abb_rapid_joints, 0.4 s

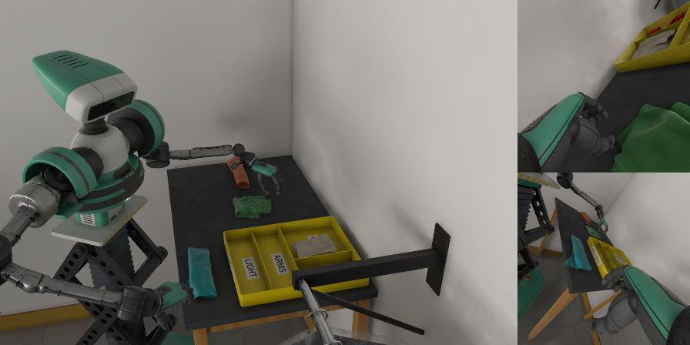R joints 52 85 -68 102 139 -60 -89, 381 -295 145, 3 26 -97, 14 96 26, 68, tips 15 5 125, 21 88 125, 4 89 126, -13 89 122, -27 89 109. L joints -21 39 34 92 77 -46 -41, 403 542 48, 29 -3 -96, -95 7 -29, 35, tips 15 -22 124, 21 -72 126, 4 -73 126, -13 -73 121, -27 -75 109. Torso joints 346. Base. Camera 923 -1144 1069, -29 84 -47, 95 31 -3
T_ROB_R: MoveAbsJ [52.0,85.4,-67.9,101.8,138.8,-60.2,-88.5], vmax, fine, tool0;
T_ROB_R: g_MoveTo 68.3;
T_ROB_R: Set_thumb [14.6,5.0,124.5];
T_ROB_R: Set_index [20.9,87.9,125.5];
T_ROB_R: Set_middle [4.2,88.7,125.9];
T_ROB_R: Set_ring [-12.6,88.9,121.6];
T_ROB_R: Set_little [-27.3,88.9,109.3];
T_ROB_L: MoveAbsJ [-21.2,38.7,33.8,92.2,77.3,-46.0,-41.4], vmax, fine, tool0;
T_ROB_L: g_MoveTo 34.9;
T_ROB_L: Set_thumb [15.0,-22.5,124.5];
T_ROB_L: Set_index [21.0,-72.0,126.0];
T_ROB_L: Set_middle [3.7,-72.9,125.7];
T_ROB_L: Set_ring [-12.5,-72.7,121.4];
T_ROB_L: Set_little [-27.2,-75.1,109.2];
Set_torso [345.6];
Set_base [0.0,0.0,0.0];

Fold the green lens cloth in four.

T_ROB_R: g_MoveTo 68.4;
T_ROB_R: Set_thumb [14.7,4.9,124.5];
T_ROB_R: Set_index [20.9,88.1,125.5];
T_ROB_R: Set_middle [4.2,88.9,125.9];
T_ROB_R: Set_ring [-12.6,88.2,121.6];
T_ROB_R: Set_little [-27.6,90.7,109.2];
T_ROB_L: MoveAbsJ [-24.2,36.7,32.0,104.6,50.7,-49.3,-7.8], vmax, fine, tool0;
T_ROB_L: g_MoveTo 24.0;
T_ROB_L: Set_thumb [15.5,-27.1,124.0];
T_ROB_L: Set_index [21.0,-66.4,125.0];
T_ROB_L: Set_middle [3.7,-68.5,124.7];
T_ROB_L: Set_ring [-12.6,-70.1,121.4];
T_ROB_L: Set_little [-27.2,-71.6,109.2];
Set_base [-0.1,0.0,0.0];
